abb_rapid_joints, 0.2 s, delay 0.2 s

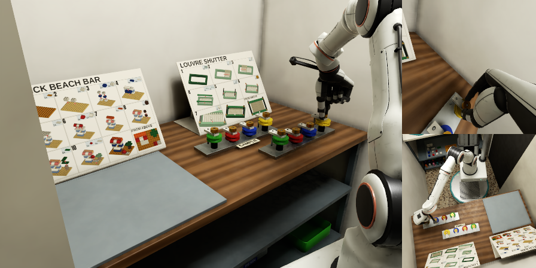R joints 34 30 85 -46 44 46, 632 -453 912, 1 -1 -100, 36 -93 2, 10, tips 19 44 177, 24 86 179, 9 63 98, -14 60 88, -31 57 80. Torso joints 427. Base. Camera -155 471 1330, 81 -41 -41, -45 -89 -1
MoveAbsJ [33.6,29.8,84.5,-46.1,44.4,45.9], vmax, fine, tool0;
g_MoveTo 9.6;
Set_thumb [18.9,43.6,177.2];
Set_index [23.7,86.2,178.6];
Set_middle [9.4,62.9,98.3];
Set_ring [-13.8,59.6,88.0];
Set_little [-30.8,57.4,79.7];
Set_torso [427.3];
Set_base [0.0,0.0,0.0];

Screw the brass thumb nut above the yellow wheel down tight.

MoveAbsJ [33.6,29.8,84.5,-46.1,44.6,45.9], vmax, fine, tool0;
g_MoveTo 16.5;
Set_thumb [18.9,39.6,177.2];
Set_index [24.8,91.7,178.7];
Set_middle [9.4,62.8,98.3];
Set_ring [-13.9,59.6,87.8];
Set_little [-30.2,57.4,79.4];
Set_base [-0.1,-0.1,0.0];
